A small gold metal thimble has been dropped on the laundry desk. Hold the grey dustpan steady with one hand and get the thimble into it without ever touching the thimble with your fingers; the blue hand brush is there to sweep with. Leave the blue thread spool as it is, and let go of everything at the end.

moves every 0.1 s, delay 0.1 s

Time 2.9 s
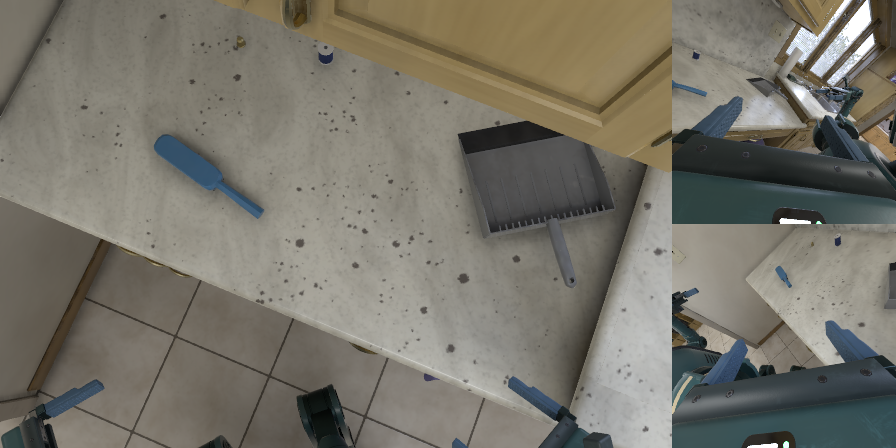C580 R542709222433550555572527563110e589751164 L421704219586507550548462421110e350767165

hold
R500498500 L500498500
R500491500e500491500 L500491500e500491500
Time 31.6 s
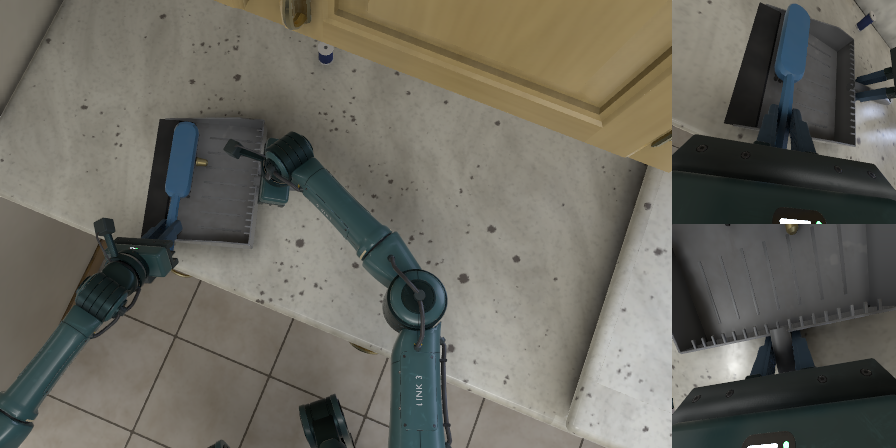C580 R459781318472596502509500600022e522719258 L417772299530568567595469490018e365726197

R500498500 L482466501
R500488500500500500500 L488462502500499500500e493476500
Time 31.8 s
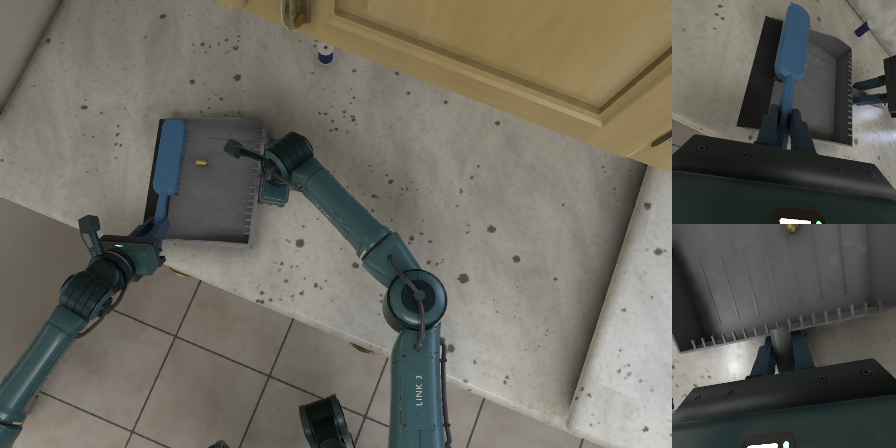C580 R459781318472596502509500600022e522719258 L412766299530568567594469490018e362724196

R502477500500501502500 L496463503500497500500e498478503
R512471499501504504500 L506475505501493501500
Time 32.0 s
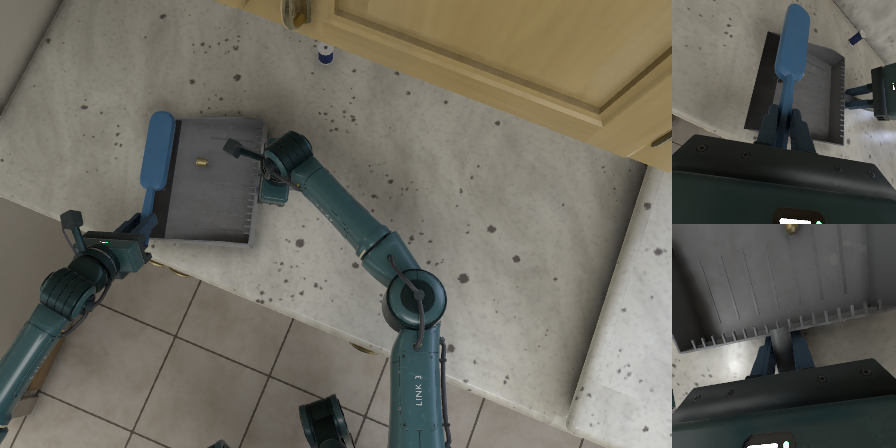C580 R459780318473596502509500600022e522719259 L409758300530568567594469490018e361719196

R527475497501508504500 L515489506501490501500
R542486495500512503500e549490492 L520499506501489500500
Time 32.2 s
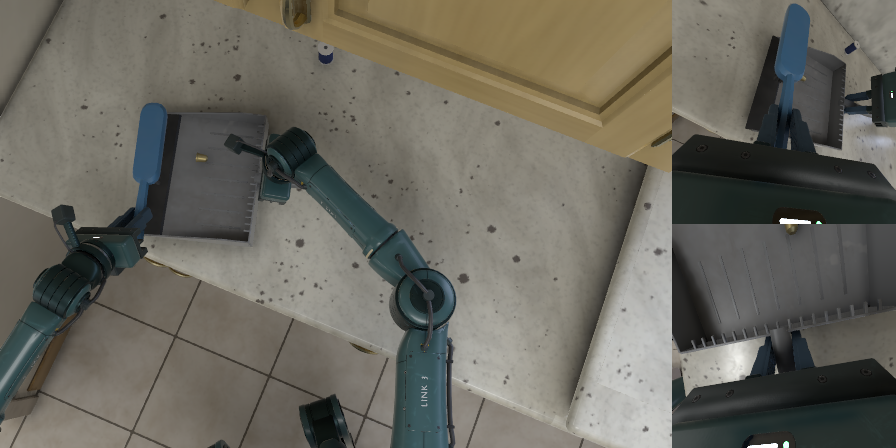C580 R461774318471596504512500599022e527716258 L410752301526568568595469495018e361715197

R551494494500514501500e551494487 L520502506501489500500
R555499492500515501500e550496484 L519504505501489500500
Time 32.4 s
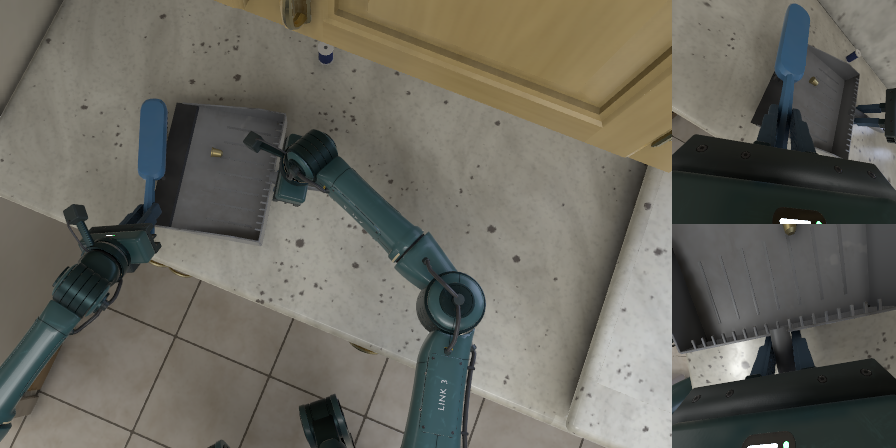C580 R470770317470595507520500598022e537714257 L415752302520568570595469503018e365715200

R554499492500515501500e547497480 L519504505501490500500
R555500492500515501500 L520505505501490500500
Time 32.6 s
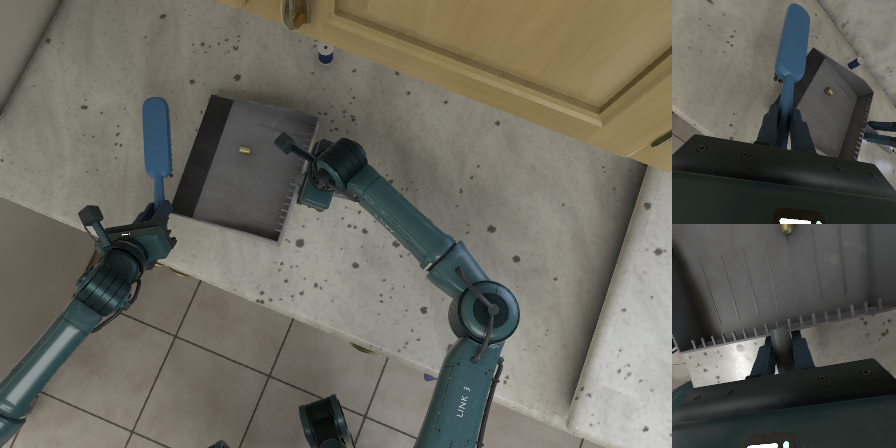C580 R482770315471595510532499595022e548713253 L419753303514568572595469511018e369715203

R555499493500515501500 L520504506501490500500
R556499492499515500500 L520504505501489500500
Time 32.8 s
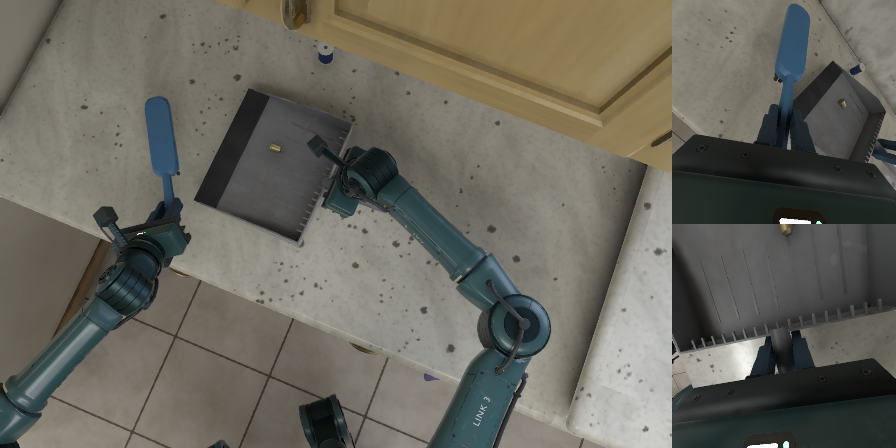C580 R494770313472595514543500590022e558713248 L423754304508568573593469518018e373715205

R555499492500515500500 L519504505501489500500
R555499492500515501500 L520504504500490500500
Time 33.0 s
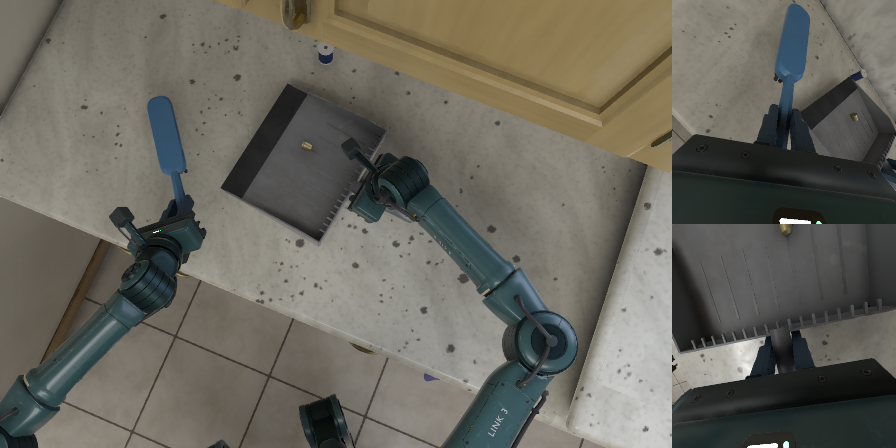C580 R507770311474595516553500585022e566712242 L427755306502568574592469525018e378716208

R555499493500515501500 L520504504500490500500
R555499493500515500500 L519505504501490500500
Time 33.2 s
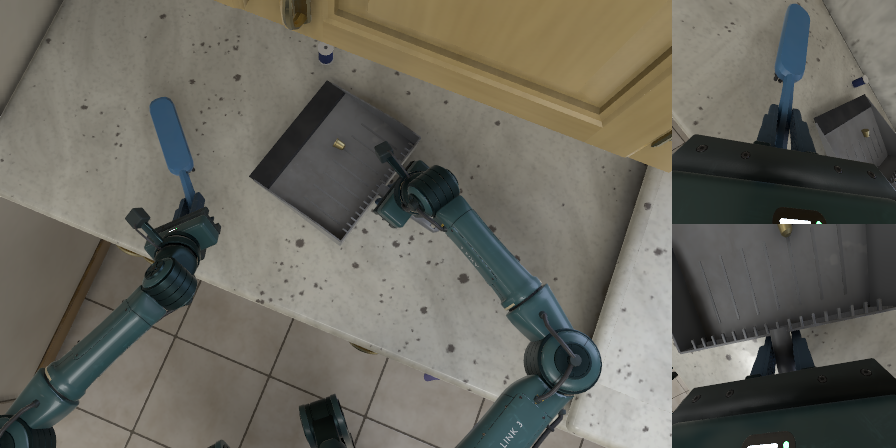C580 R519770310476595519563500578022e573711236 L432756307497568573589469533018e384717211

R556499492501515500500 L519505505501490501500
R555499492501515501500 L519504505501490501500
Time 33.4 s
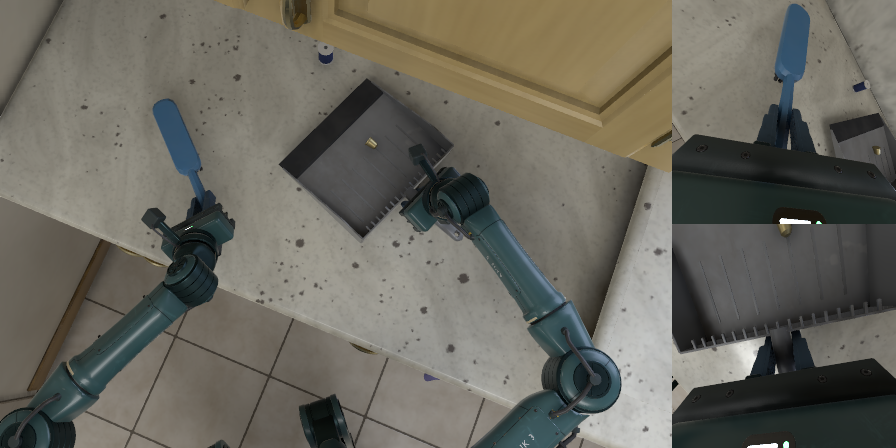C580 R531770308478595521571500570022e578711230 L436757308491568573586469540018e391717213

R556499492500516501500 L520505504501490500500
R555499492500515500500 L518508503501490500500
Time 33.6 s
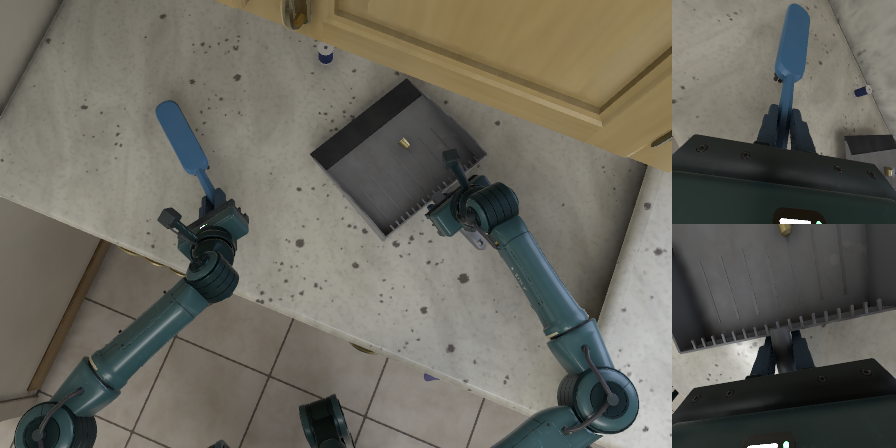C580 R543770306481595524579500561022e583709223 L440758309485567572583469546018e399718214

R555499492500515500500 L516512503500491500500
R556499492501515500500 L512518502501494500500
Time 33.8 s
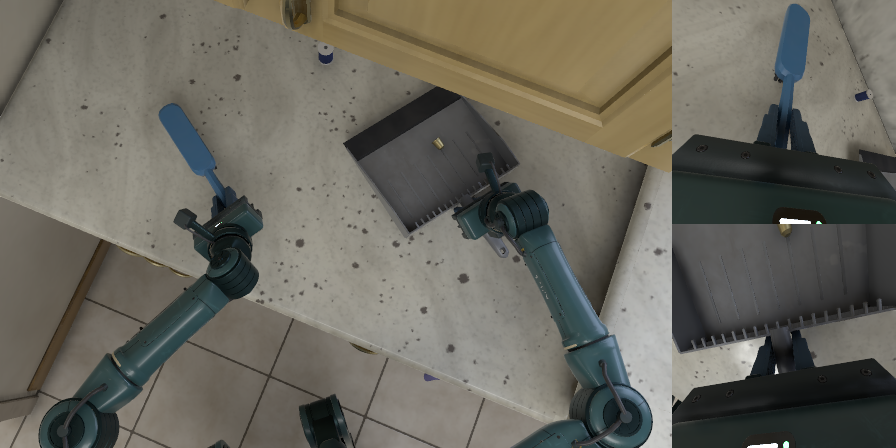C580 R555770304484595526586501552022e586708218 L444760310479567571579469553018e406718215

R555499492501515500500 L507522501501497500500
R554500492501515500500 L502524500
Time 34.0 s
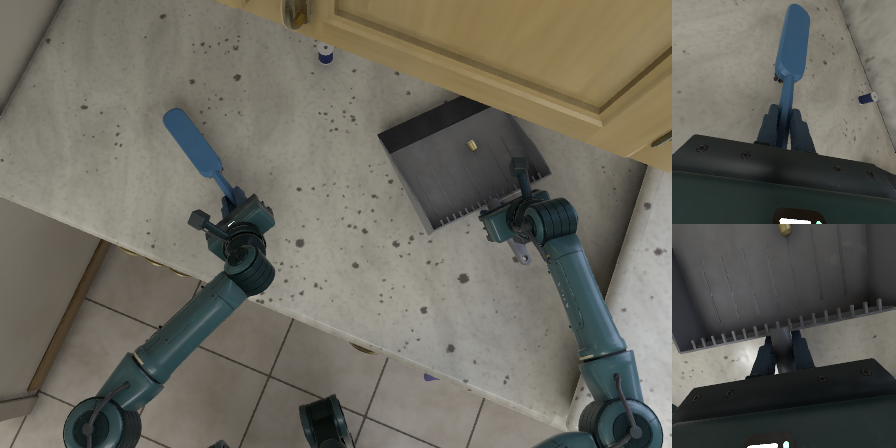C580 R568770303487595527591501541022e588707214 L447764310475567570576469557018e413720215

R551502492501514500500 L501524500
R537507494501510500500 L500521500
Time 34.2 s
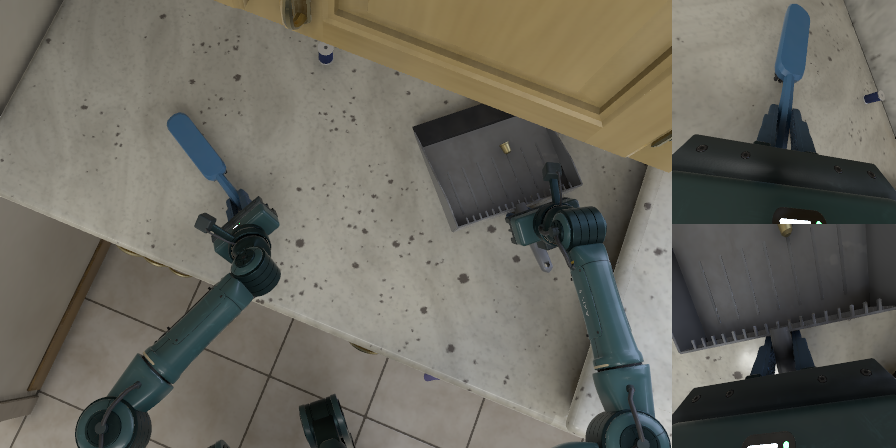C580 R580770301490595529595501531022e590706210 L448769310475567570576469557018e415723214

R521510497501506500500 L500515500
R509507499 L500508500
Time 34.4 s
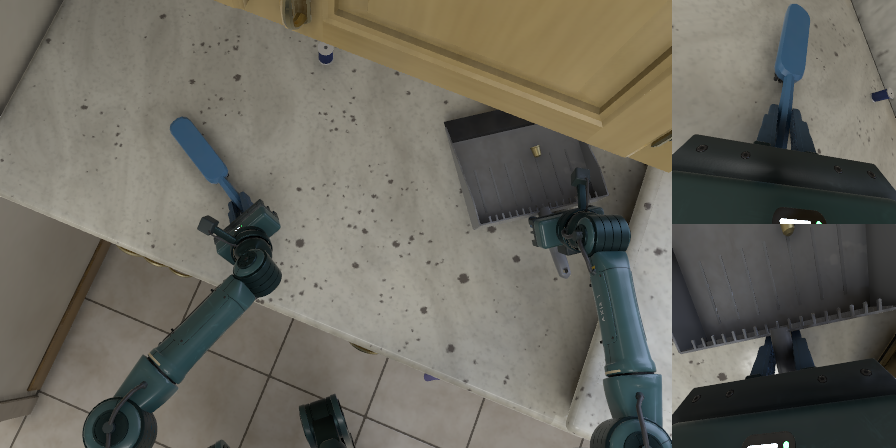C580 R589772299493595530597501522022e590706209 L448774311475567570576469557018e417725214

hold
hold
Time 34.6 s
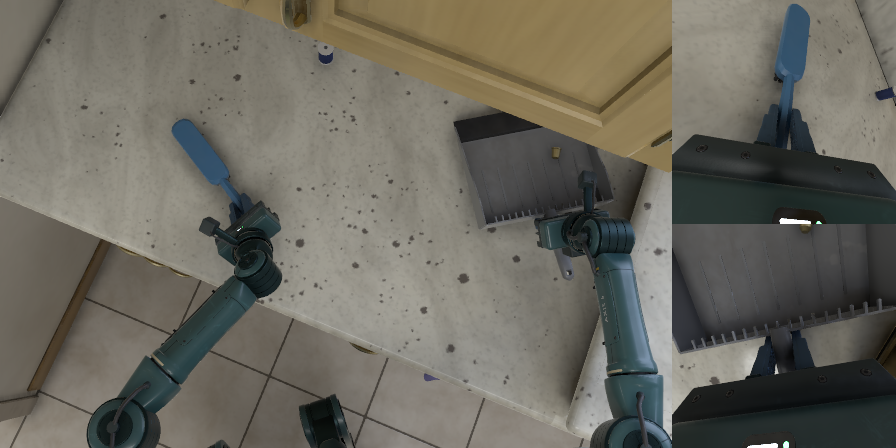C580 R591774299493595530598500520022e590706209 L448776311475567570576469557018e417726213

hold
L500499500500500501500
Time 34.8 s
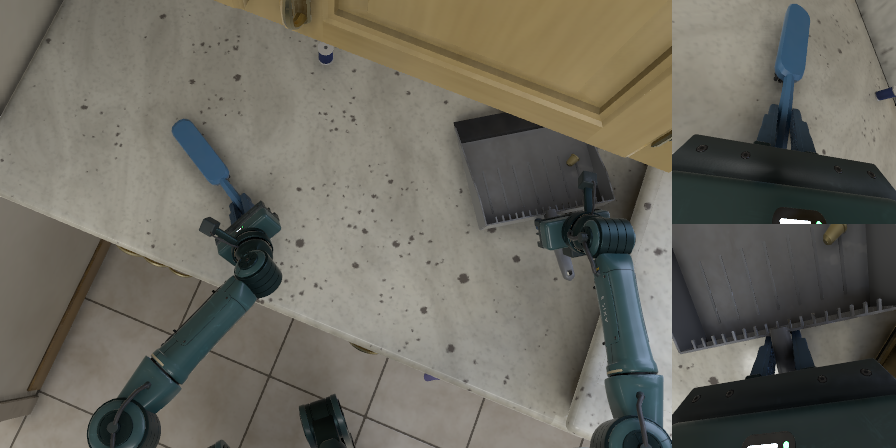C580 R591774299494595530598500520022e590706209 L448776311475567570576469557018e417726213

hold
R499498501
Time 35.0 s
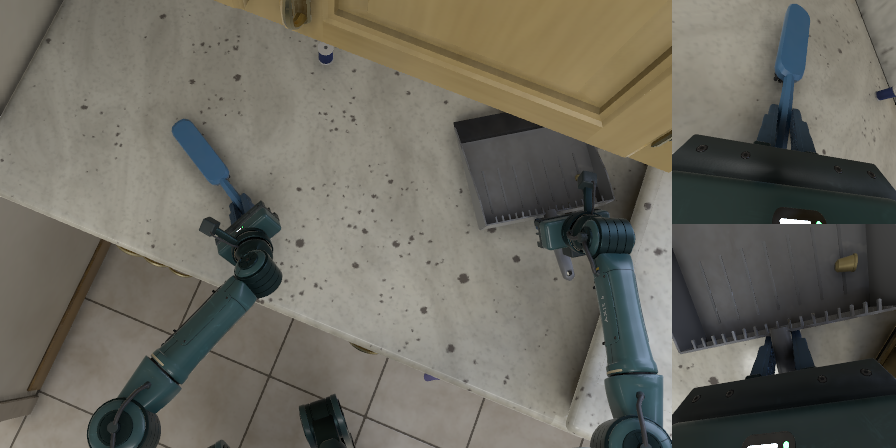C580 R591774299494595530598500520022e590706209 L448776311475567570576469557018e418726213

hold
hold
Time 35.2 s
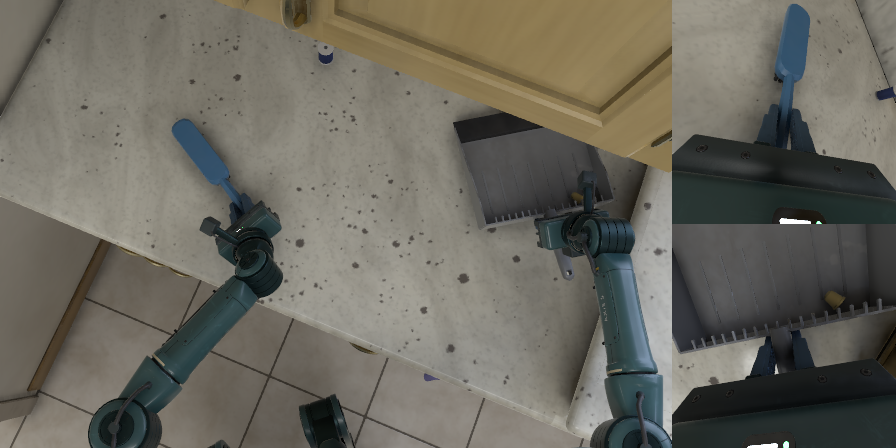C580 R591774299494595530598500520022e590706209 L448776311475567570576469557018e418726213

hold
R500503498497500499500
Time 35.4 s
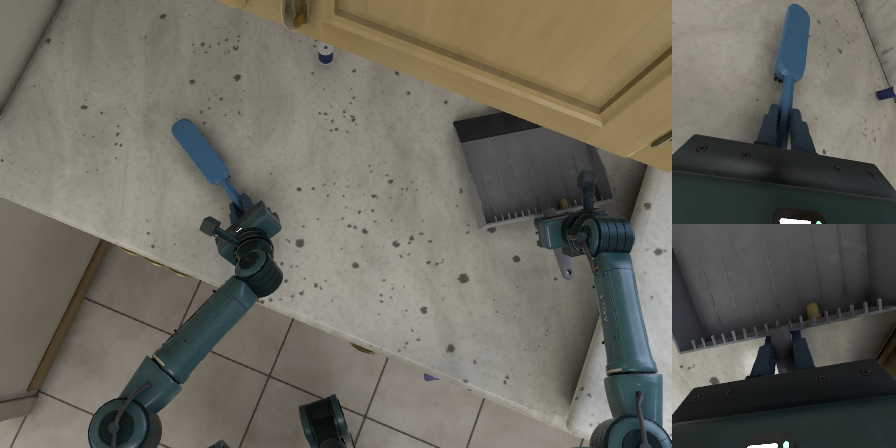C580 R591774299494595530598500520022e590706209 L448776311475567570576469557018e418726213

R500507497493500499500
R499508499494500499500
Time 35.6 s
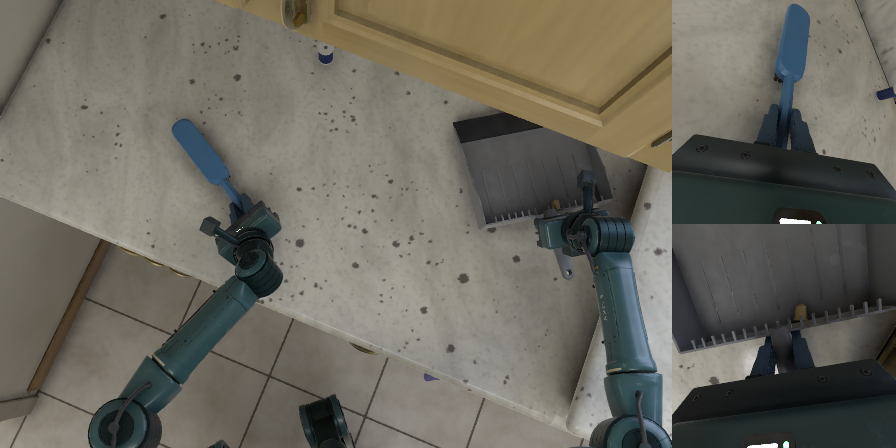C580 R591774299494596528598500520022e590706210 L448776311475567570576469557018e418726213

R500507500
R500507500
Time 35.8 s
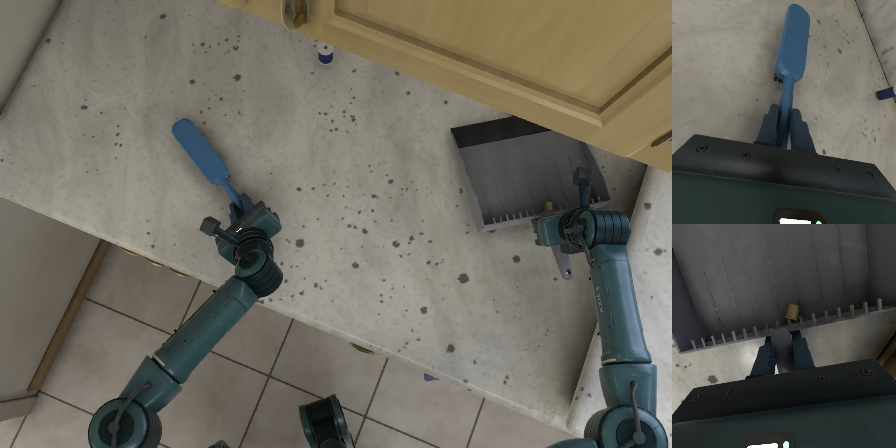C580 R591777299495597522598501520022e589707213 L448776311475567570576469557018e418726213

R500507500503500501500
R500508500
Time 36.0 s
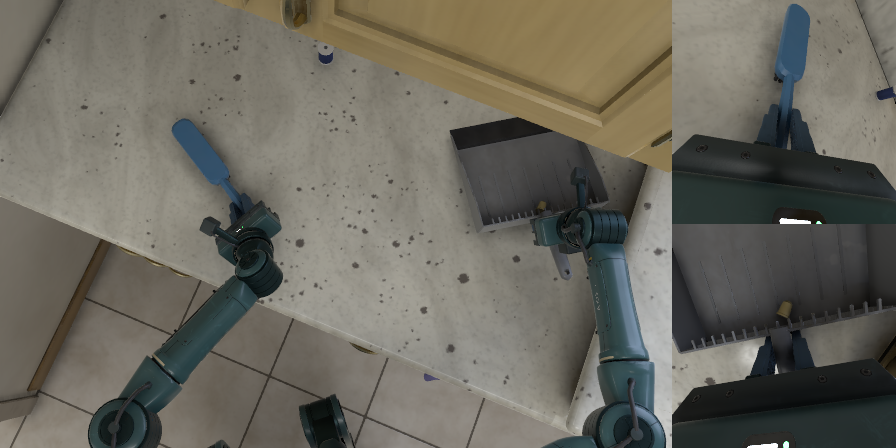C580 R591778299495597522598500520022e589707213 L448776311475567570576469557018e418726213

R500507500502500501500
hold
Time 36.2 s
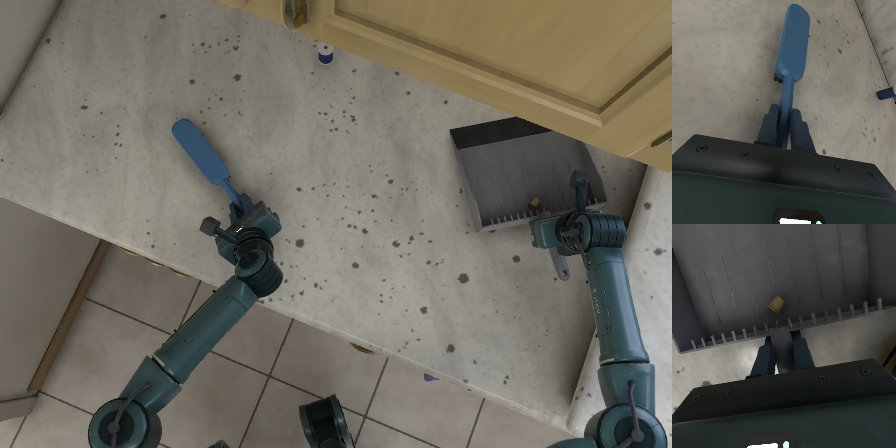C580 R591780299495597525598500520022e589707212 L448776311475567570576469557018e418726213

hold
R500500500
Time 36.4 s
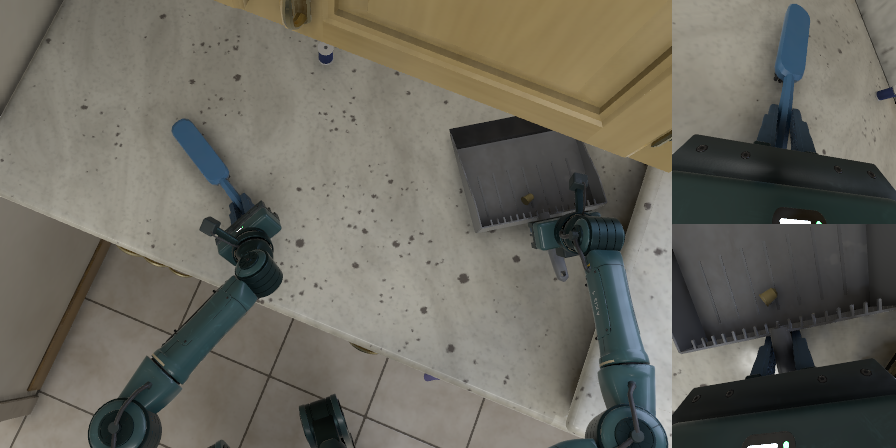C580 R591781299494596526598500520022e589707212 L448776311475567570576469557018e418726213

hold
R500502500498500500538 L500500500500500500540
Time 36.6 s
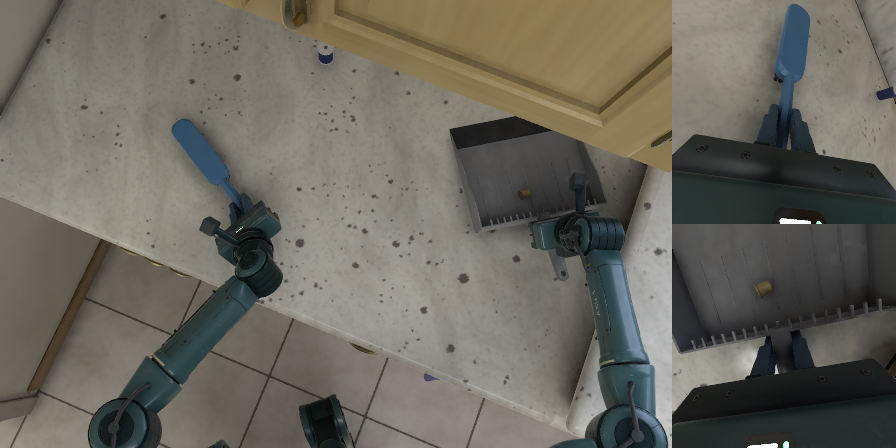C580 R591781299494596526598500520022e589707212 L448776311475567570576469557018e418726213

hold
hold
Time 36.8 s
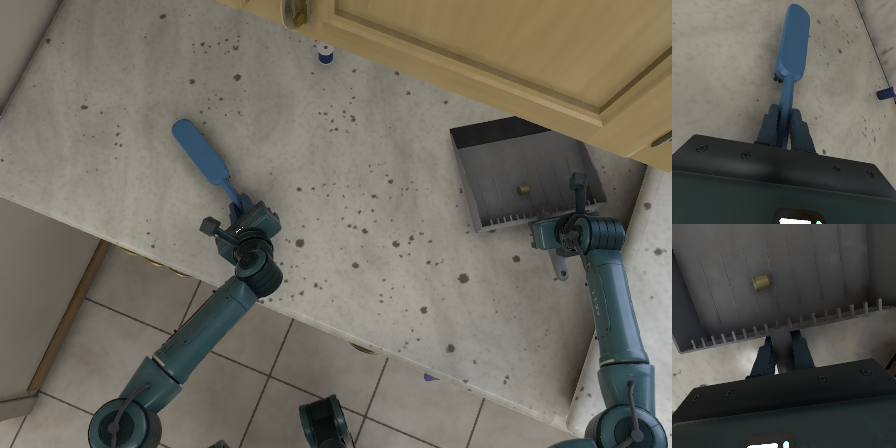C580 R591781299494596526598500520022e589707212 L448776311475567570576469557018e418726213

hold
hold
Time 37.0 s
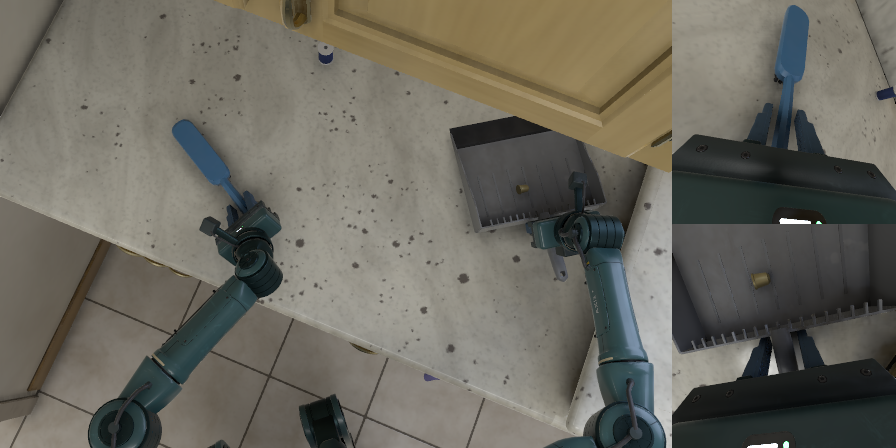C580 R591782299494597525598501520040e589707213 L448776311475567570576469557036e418726213

R500499500
hold
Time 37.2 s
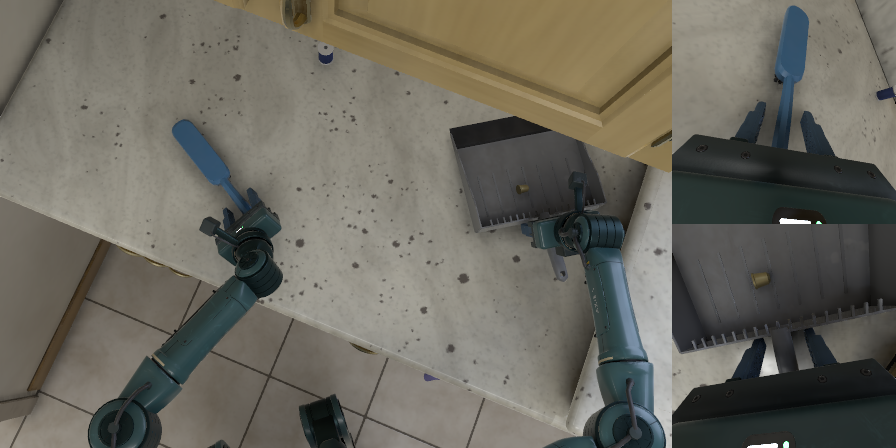C580 R591782299494597525598501520058e589707213 L448776311475567570576469557054e418726213

hold
R500498499 L500498499
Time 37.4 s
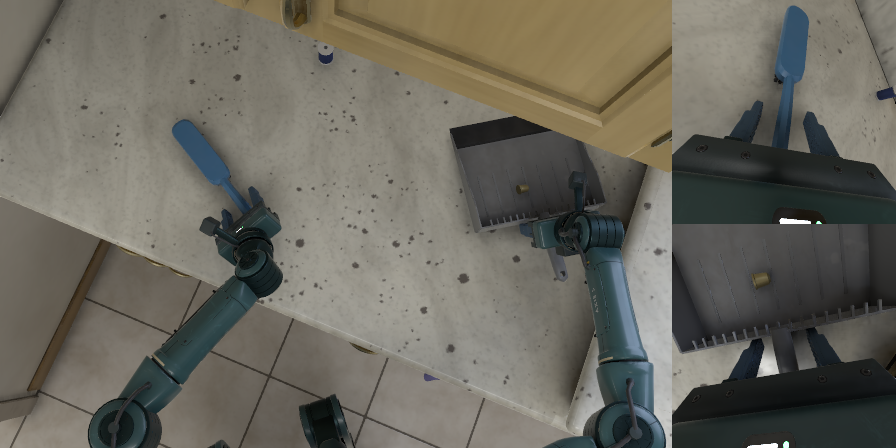C580 R591781299494597525598501520060e589707213 L448776311475567570576469557058e418726213

R500488498 L502489495
R501476497 L503478491
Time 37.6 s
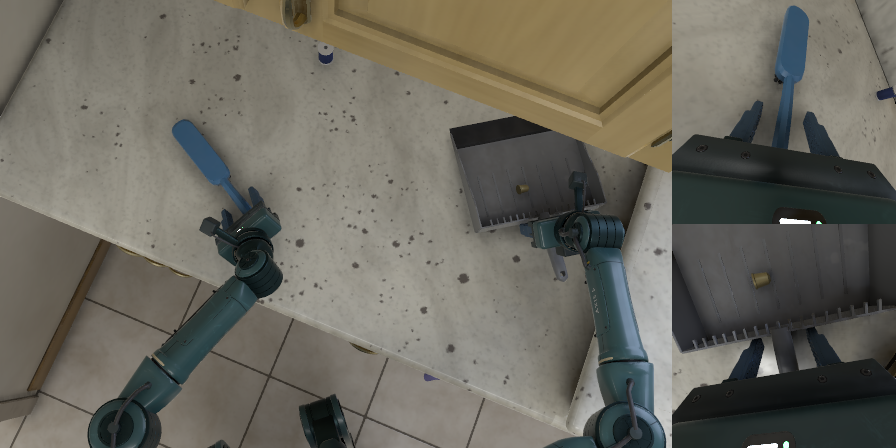C580 R591781299494597525598501520060e589707212 L448776310475567570576469557058e417726214

R501466495e505498489 L505469487
R501461494e504500489 L505463485e484480504
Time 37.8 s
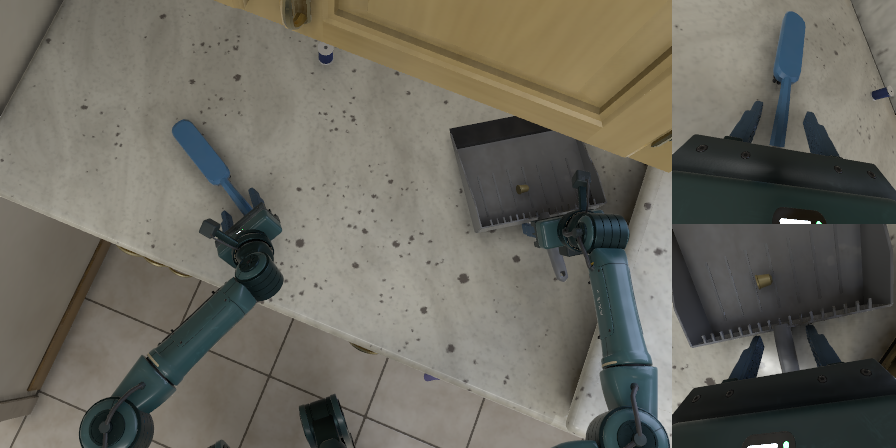C580 R591776298494597525598501520060e589706211 L449771308475567570576469557058e414724214

R502454494 L507457483e485475503
R502451493 L507455482500499500500
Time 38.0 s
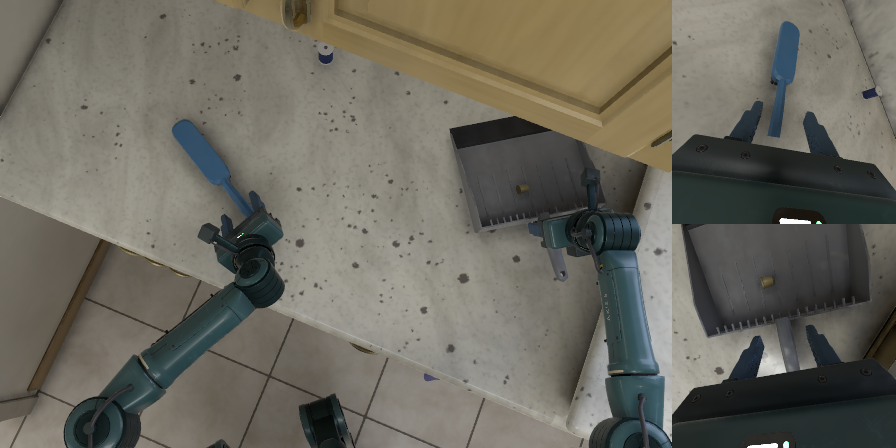C580 R591767297494597525598500520060e590706208 L450763305475567570576469557058e410720215

R501461494 L506464485
R501474497 L504475490
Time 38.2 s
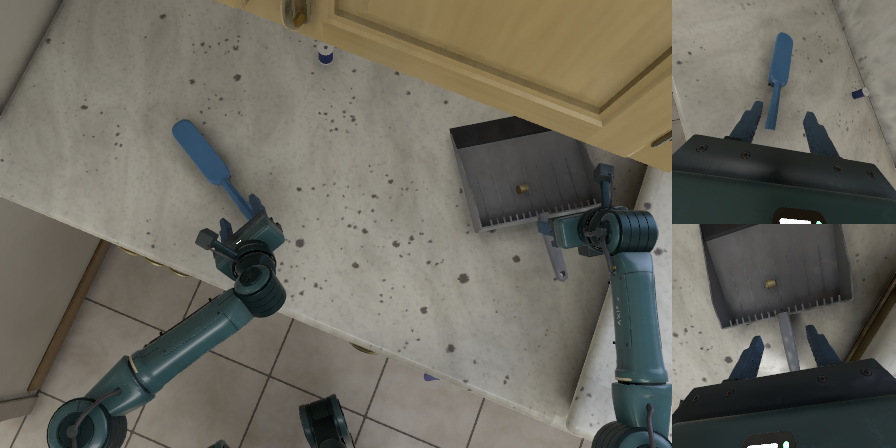C580 R592756296494597525598500520060e591706206 L451753301474567570576469557058e408714216

R501488499 L502488495
R500496500
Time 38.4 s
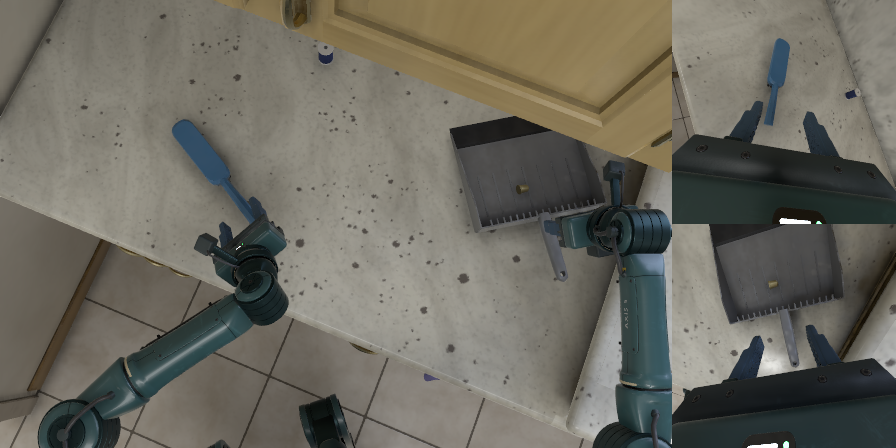C580 R592750295495597525598500520060e591706206 L452748298474567570576469557058e407712216

hold
hold
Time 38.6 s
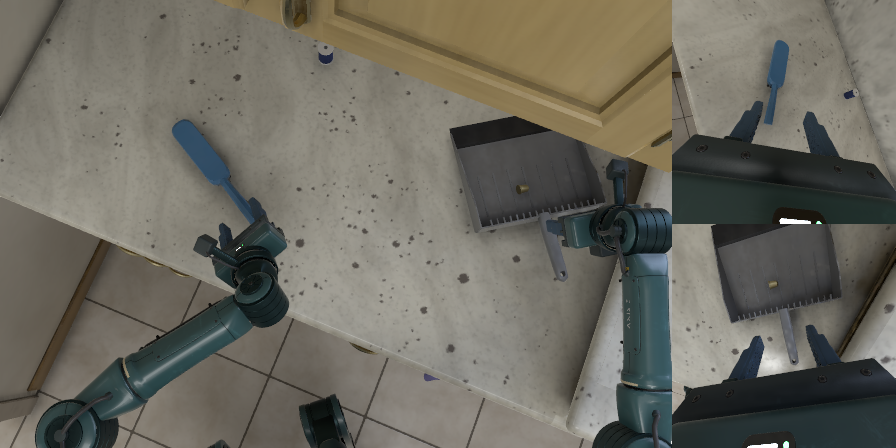C580 R592749295494597525598500520060e591706206 L452746298474567570576469558058e407711216

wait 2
R500501500
hold
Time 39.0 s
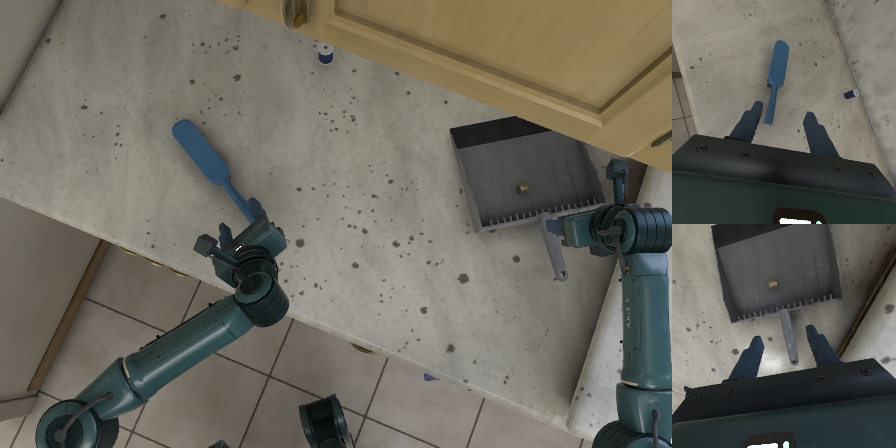C580 R592749295494597525598500520060e591706206 L452747298474567570576469558058e407711216

hold
hold
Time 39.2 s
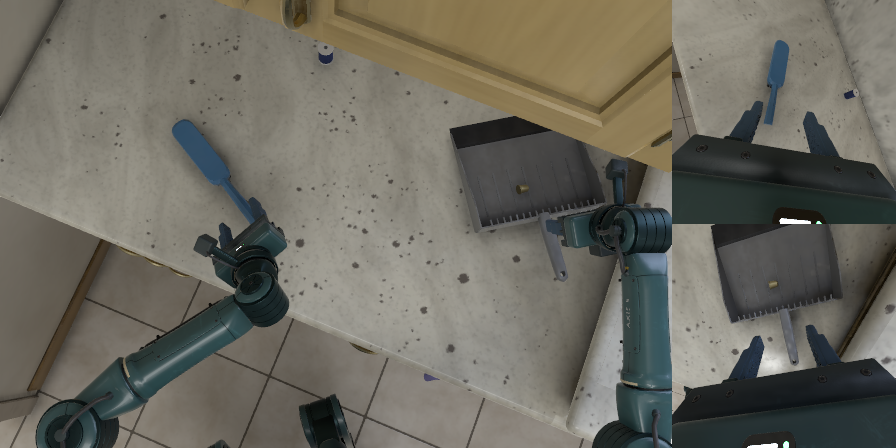C580 R592749295494597525598500520060e591706206 L452747298474567570576469558058e407711216

hold
hold
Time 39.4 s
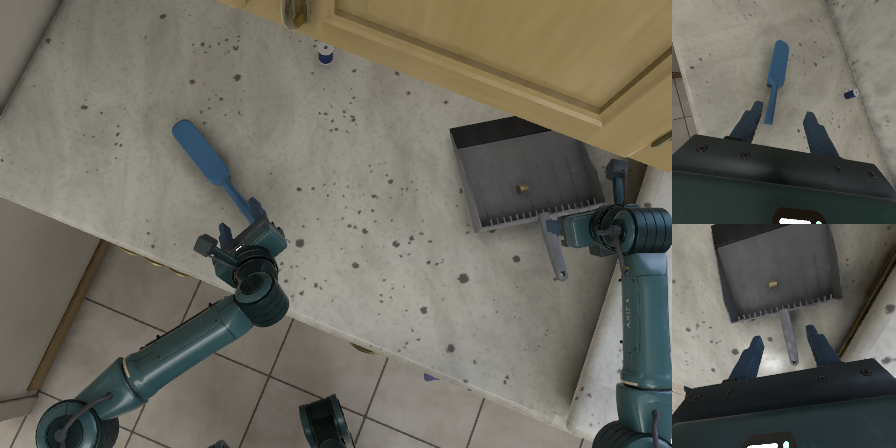C580 R592749295494597525598500520060e591706206 L452747298474567570576469558058e407711216

hold
hold
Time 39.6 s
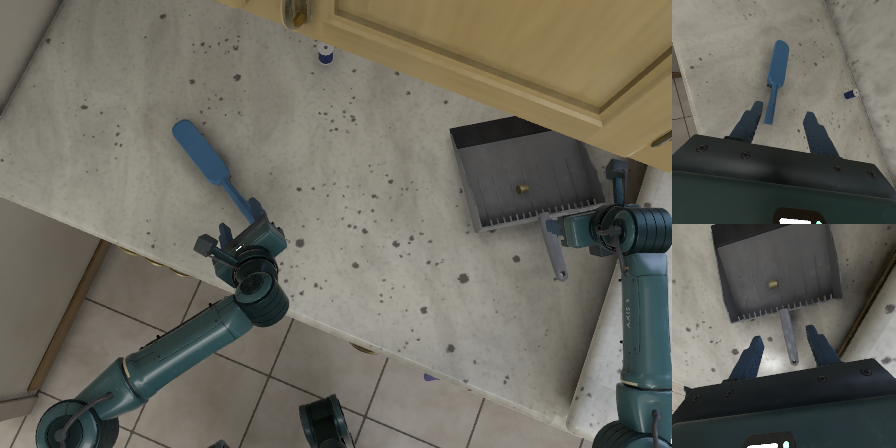C580 R592749295494597525598500520060e591706206 L452747298474567570576469558058e407711216

hold
hold
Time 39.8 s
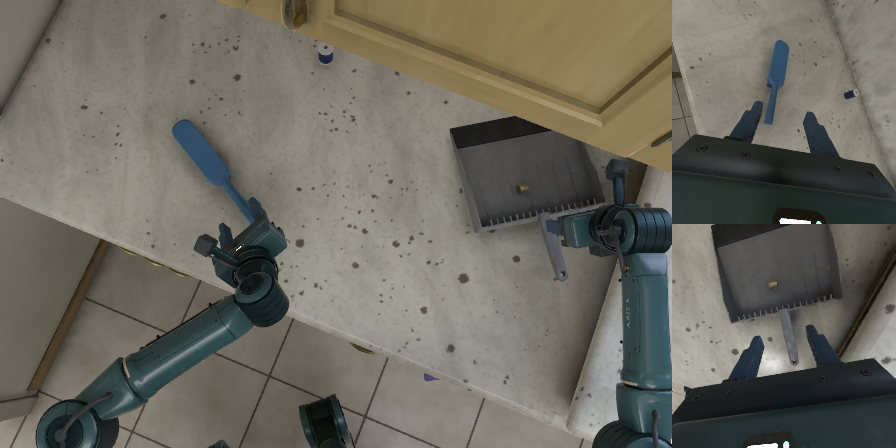C580 R592749295494597525598500520060e591706206 L452747298474567570576469558058e407711216

done
